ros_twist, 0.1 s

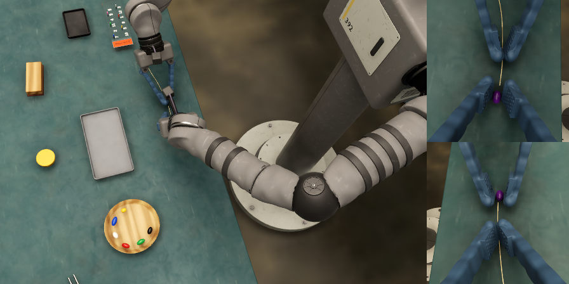R 555 -122 21, -6 65 -76, 100 10 1, 0. L 558 -65 18, -4 -58 -82, -100 6 0, 12. Camera 752 478 1203, -22 -34 -92, -94 33 10

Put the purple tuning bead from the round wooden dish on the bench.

right_twist: {linear: {x: 0.000, y: 0.000, z: 0.000}, angular: {x: 0.00, y: 0.00, z: 0.00}}
right_gripper: {position: 0.000}
left_twist: {linear: {x: 0.000, y: 0.000, z: 0.000}, angular: {x: 0.00, y: 0.00, z: 0.00}}
left_gripper: {position: 0.024}
